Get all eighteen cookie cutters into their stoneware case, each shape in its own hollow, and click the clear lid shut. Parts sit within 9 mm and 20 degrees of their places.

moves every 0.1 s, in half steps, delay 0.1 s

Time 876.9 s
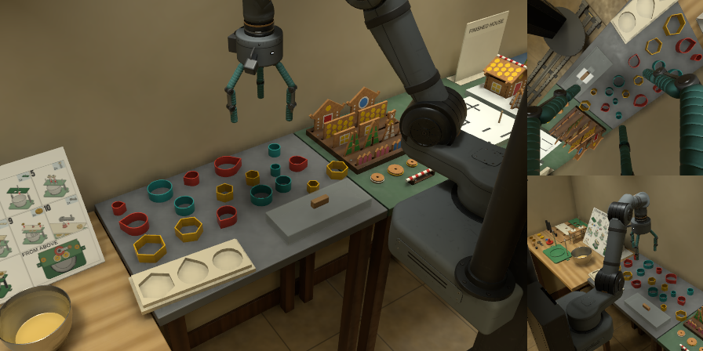C538 R498659516500600501415500447128e548575487

hold
B500505504
B500517515
B500533529
B501546541
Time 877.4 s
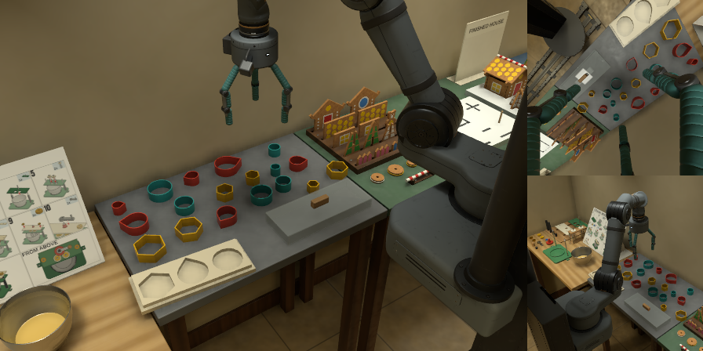C538 R489659509499600500417499444128e540575481

B502553546
B503553546
B505546541
B505533531
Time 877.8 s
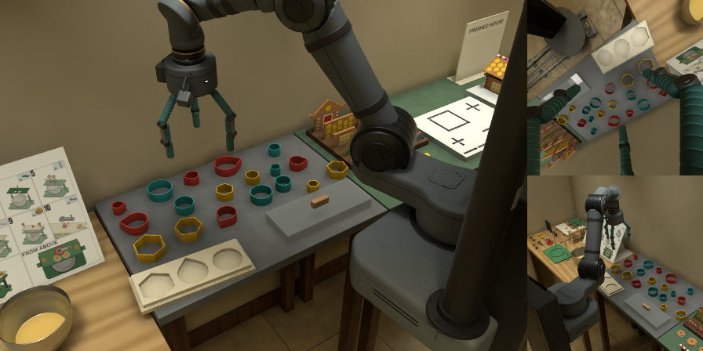C538 R461659481500600501425501434128e519575464

B503517516
hold
hold
hold
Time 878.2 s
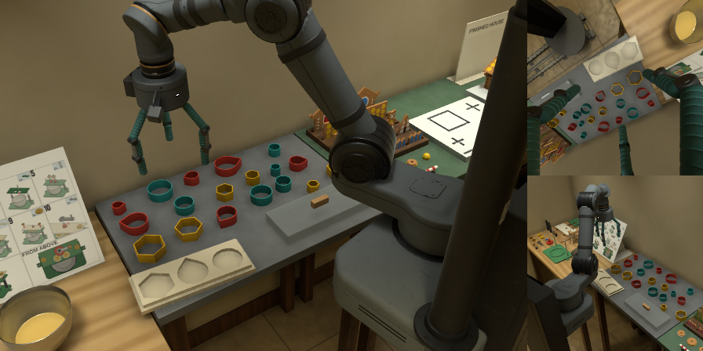C538 R453659473500600501428501431128e508575454

hold
hold
hold
hold
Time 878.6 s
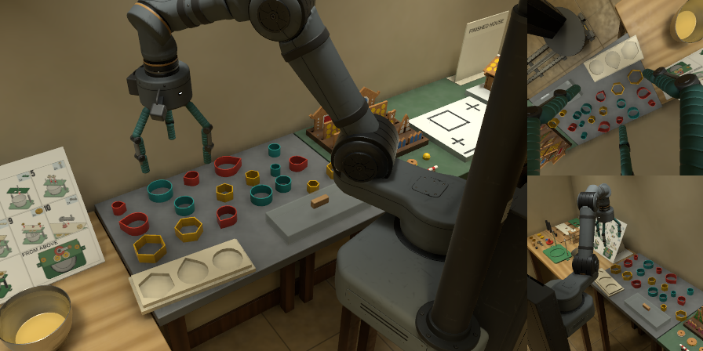C538 R453659473500600501428500431128e509575455

hold
hold
hold
R500504500
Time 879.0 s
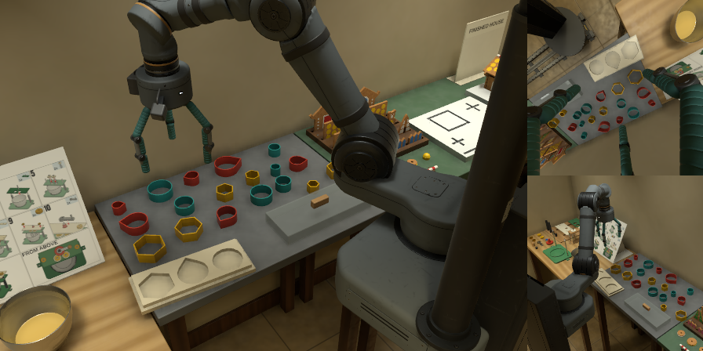C538 R453659473500600501428500431128e509575455

R500514500e500514500
R500530500e500532500
R500542500e500542500
R500552500e500544500
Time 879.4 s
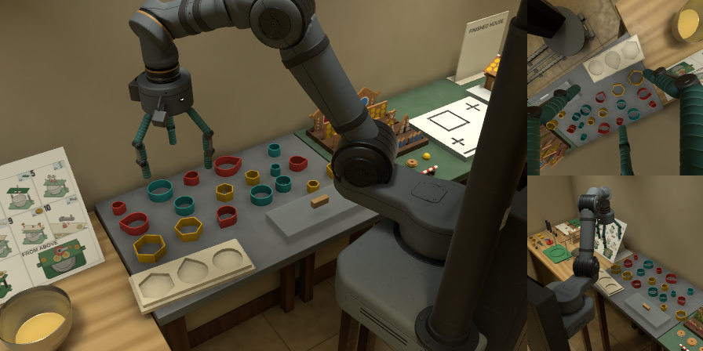C538 R454665473500600501428500431128e509580455

R500550500e500544500
R500548500e500544500
R500542500e500542500
R500540500e500542500
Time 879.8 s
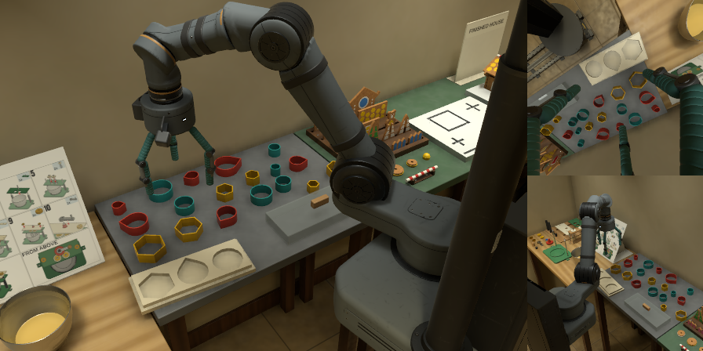C538 R454675473500600501428500431128e509588455

R500540500e500542500
R500542500e500542500
R500542500e500542500
R500540500e500542500
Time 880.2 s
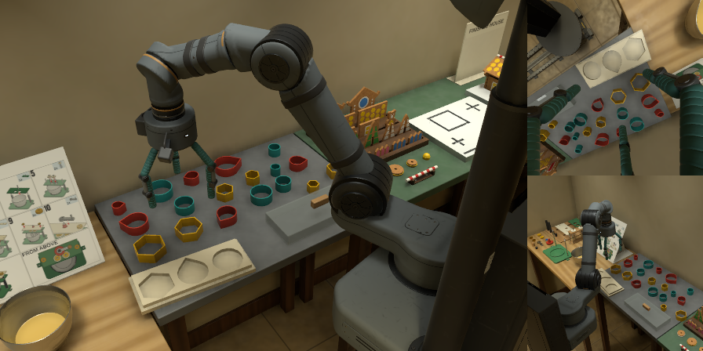C538 R453684473500600501428500431128e509597455

R500538500e502542500
R500528500e502540498
R500514500e502522498
hold
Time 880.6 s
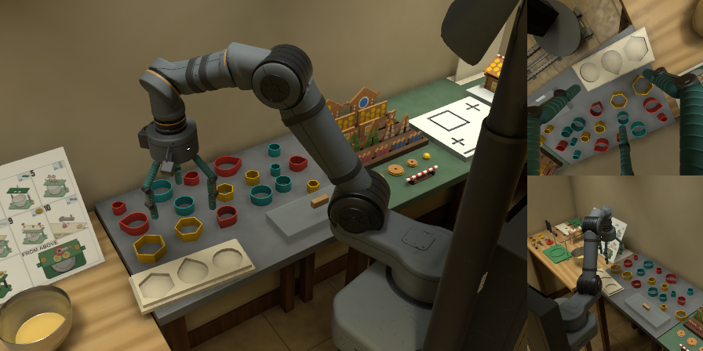C538 R453691473500600501428500431128e509607455

hold
hold
hold
R508514508500500500497
R522526519500502500486
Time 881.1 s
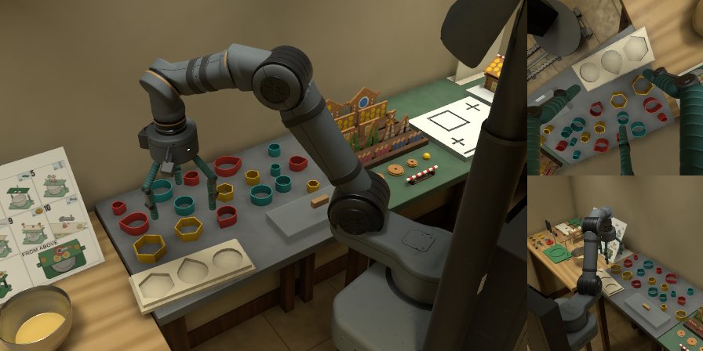C538 R453691473500600501428500431128e509606455

R547532539500504500500
R567532556500504500477
R581530569500506500500
R586528572500506500480
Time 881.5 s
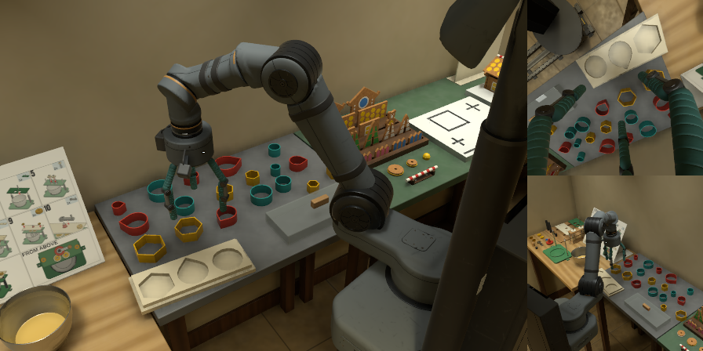C538 R463697481500600501426501432107e514605459

R588526575498506500500
R590524575500506500478
R590522575500506500500
R590522575500506500480
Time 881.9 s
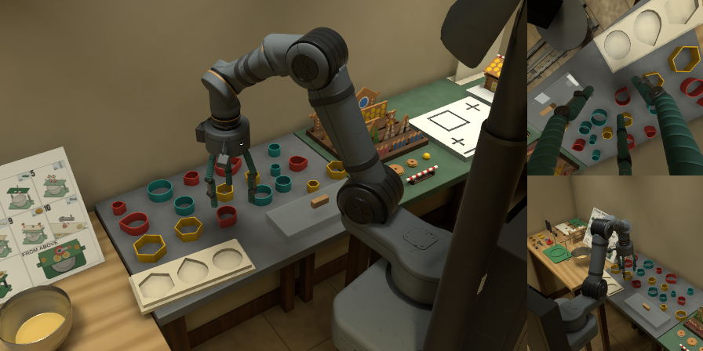C538 R484704499499600501423500436077e529602469

R588522575500506498500
R587522577500506498477
R588524575500506500500
R590524575500506500482
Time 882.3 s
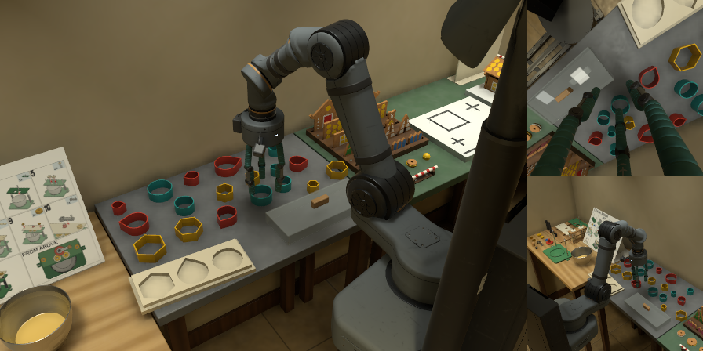C538 R503708515500600500420500439051e538603479

R590526575500506498500
R586528574500506498500
R581534569500506500500
R576538564502506500500
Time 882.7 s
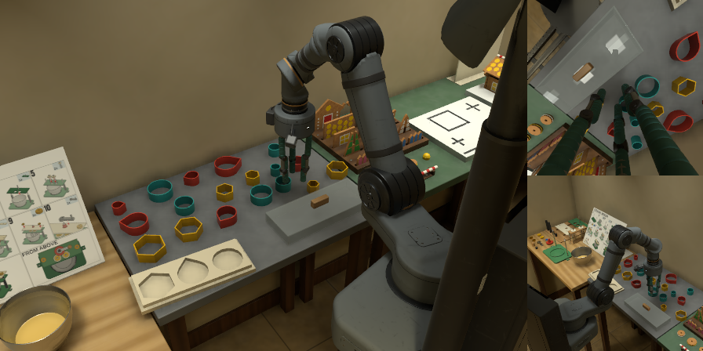C538 R520713529500600499418500442038e544606488

R555538547
R531534527
R512520511
R503506503
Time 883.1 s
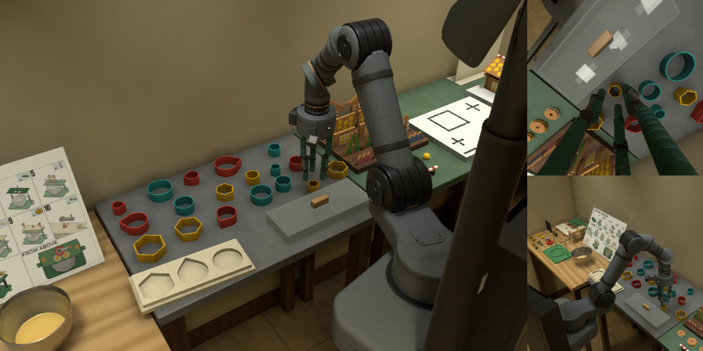C538 R533722540500600500417500445038e550611498

hold
hold
R498504500500504500500
R496508501500508500500
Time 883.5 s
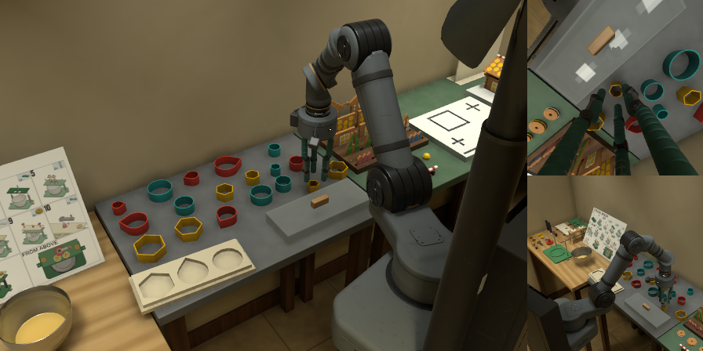C538 R533722540500600500417500445038e550611498

R498510502500512500500
R498512502500512500500
R498514500500508500500
R498516500
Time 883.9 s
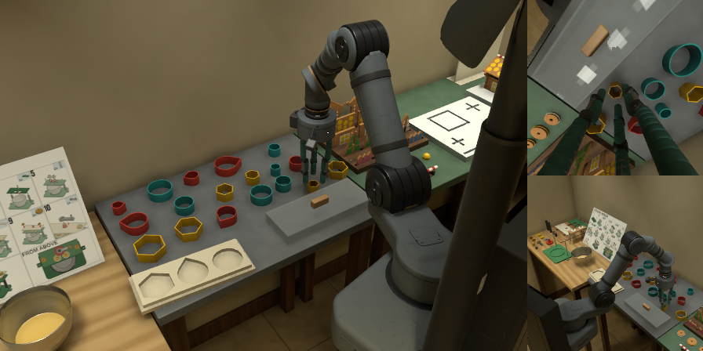C538 R532725540500600500412500452038e549612499

R500522500
R500524500
R500520500
R500514498500500500488
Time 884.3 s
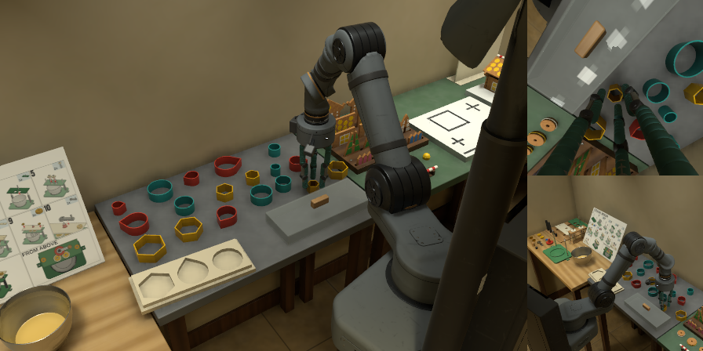C538 R532729540500600500412500452038e548614502

hold
hold
R500500502
R500498502
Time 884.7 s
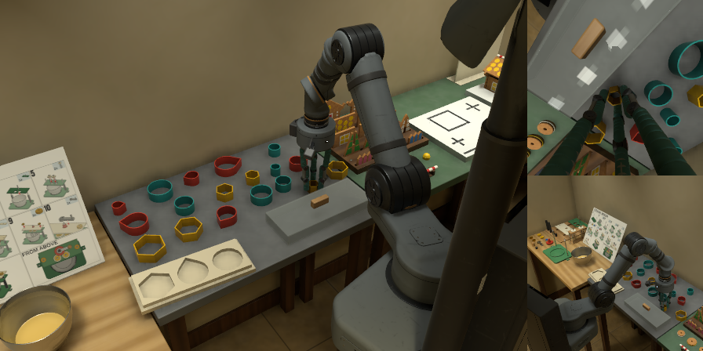C538 R532731540500600500412500452029e548614502

R500488500
R500474500
R500460500
R495454495
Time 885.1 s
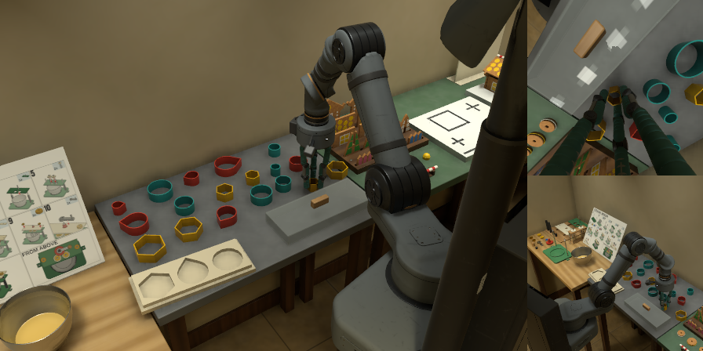C538 R532728540500600500412500452029e548613500

R475460474
R449472452
R427482431
R415488420
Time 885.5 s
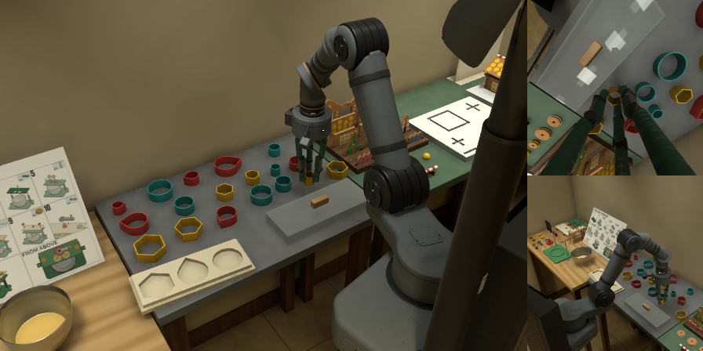C538 R525719533500600500412500452029e544607491

R412490417498502500500
R412492417
R412492417
R412494415
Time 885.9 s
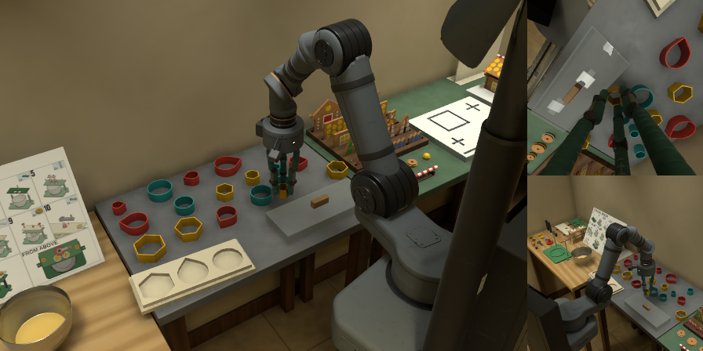C538 R508717517500600500412500453029e536605482

R412494415500502500500
R412496415
R412496417
R412496417
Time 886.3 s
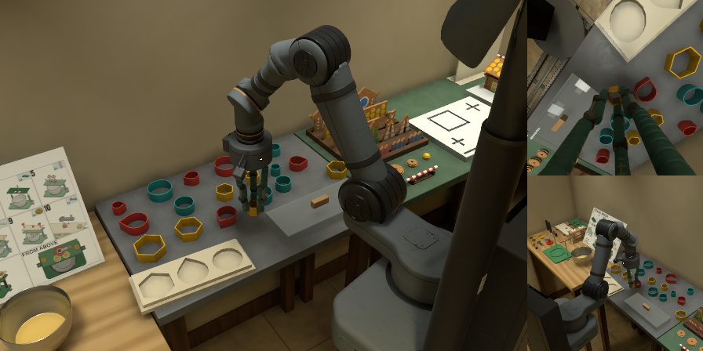C538 R489716499500600500411501454029e525604471

R412498417
R412498417
R412498417500502502500
R412500417
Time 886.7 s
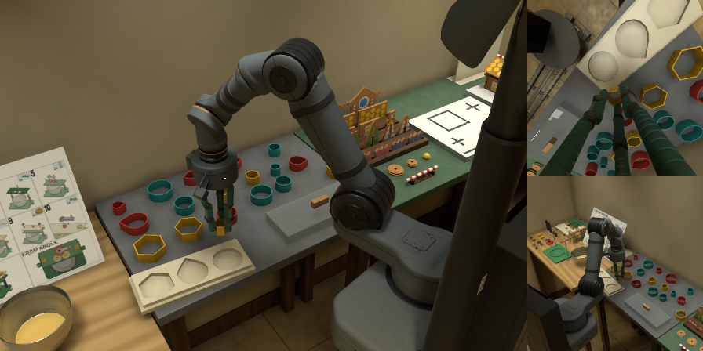C538 R470715481501600500411501454029e512606461

R412502415
R412502417500500500500
R413504419
R420506425
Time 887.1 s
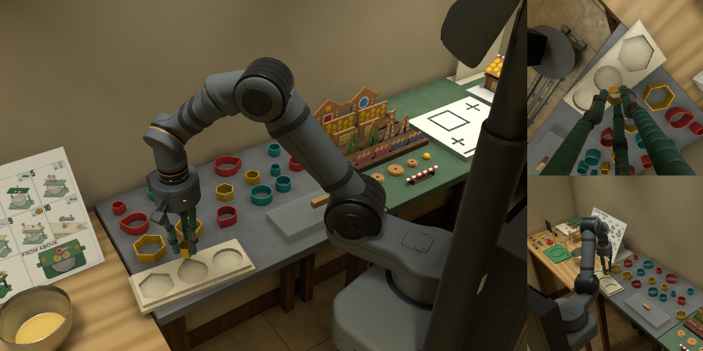C538 R451715463501600500411501455029e499611450

R439510441
R459512462
R479508483
R495502497500502502500
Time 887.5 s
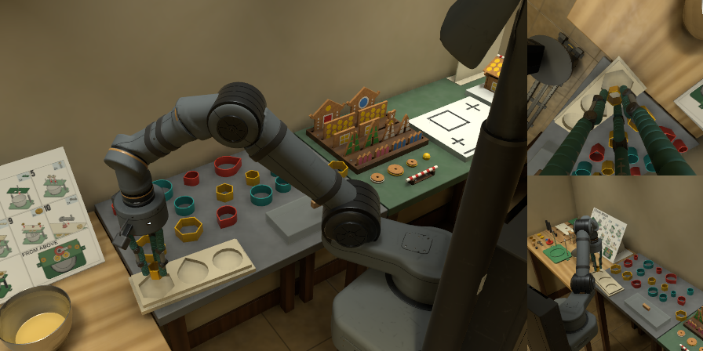C538 R437717450501600501411501455029e489617442

hold
hold
R500500500
hold
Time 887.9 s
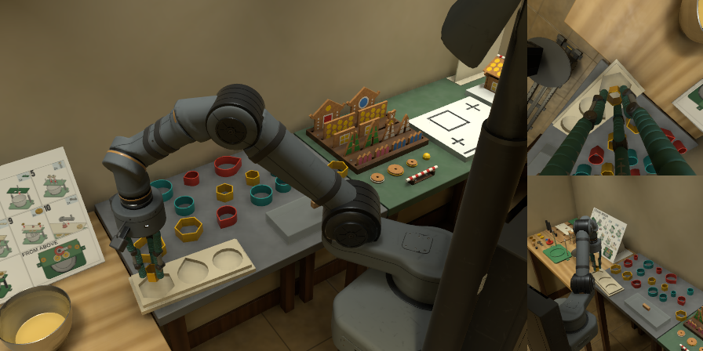C538 R437718449500600500410500456029e489618442

R500506500
R500514502
R502524502
R501532504
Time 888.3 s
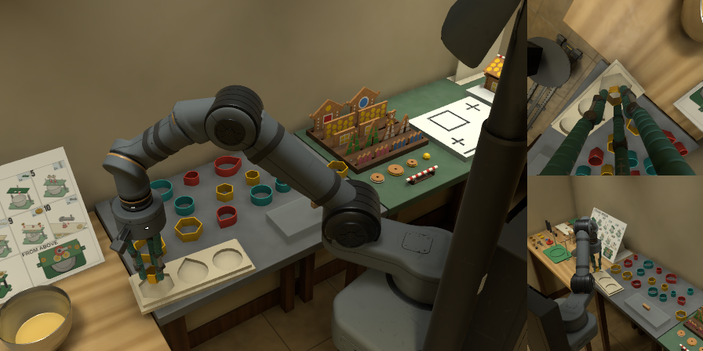C538 R436720449500600500410500456029e488618442

R502534502
R500530502
R500522500
R500514500
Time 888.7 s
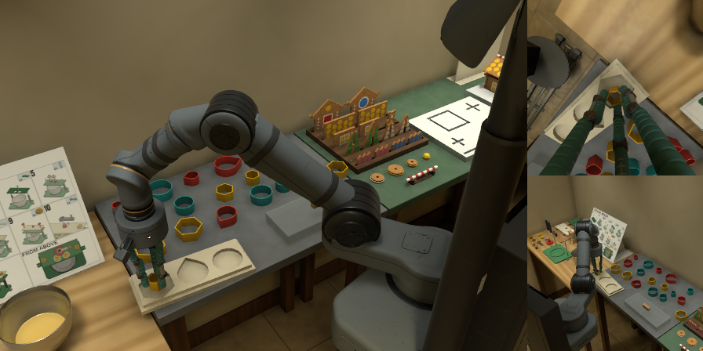C538 R437727450500600500410500456029e486621443

R500508500500498500510
R500502500500498500508
hold
R500500500
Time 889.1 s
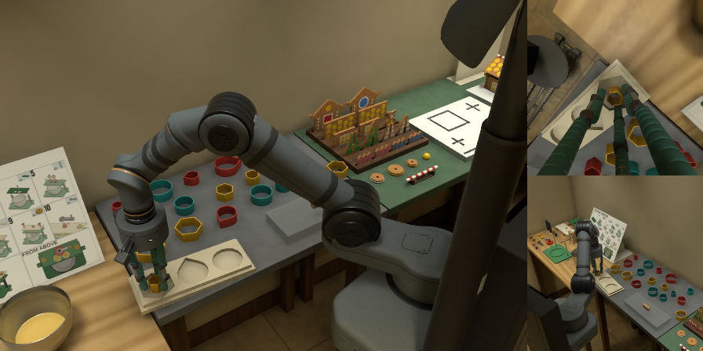C538 R437728450500600500411500455037e485622443

R500496500
R500488500
R500478500
R500470500
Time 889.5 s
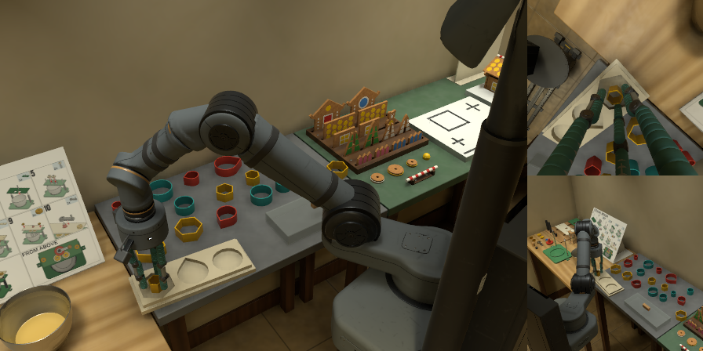C538 R437726450500600500411500455037e486621443

R507470514500502500500
R518478537
R533484565498506500503
R546488588498508500500
